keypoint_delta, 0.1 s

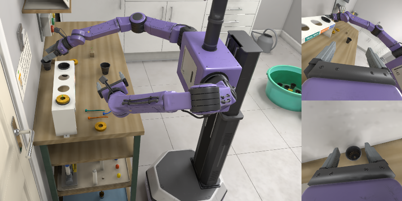R -509 867 1418, -84 53 -10, -12 0 99, 77. L -117 733 1024, -28 16 95, 87 -37 32, 94. Base. Camera 961, 5 63 78, 100 -8 0

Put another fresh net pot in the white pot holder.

R498501500 L500500500 B500500500
